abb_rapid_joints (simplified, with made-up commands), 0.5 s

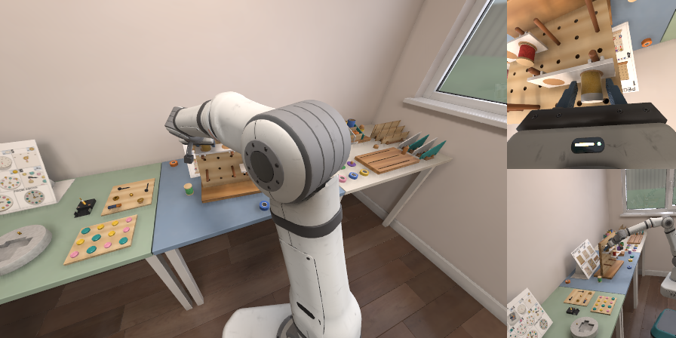R joints -36 15 92 -45 43 68, 632 283 285, 73 -6 -68, 10 100 1, 54. Torso joints 368. Base. Head -5 37. Camera 10 142 614, 80 -7 -60, -9 -100 0
MoveAbsJ [-36.0,15.2,92.4,-44.9,42.7,67.7], v10, fine, tool0;
g_MoveTo 53.6;
Set_torso [367.8];
Set_base [0.0,0.0,0.0];
Set_head [-5.0,36.8];

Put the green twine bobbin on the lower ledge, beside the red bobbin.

MoveAbsJ [-37.6,12.5,93.1,-44.1,45.3,67.2], v60, fine, tool0;
Set_base [-0.1,0.0,0.0];
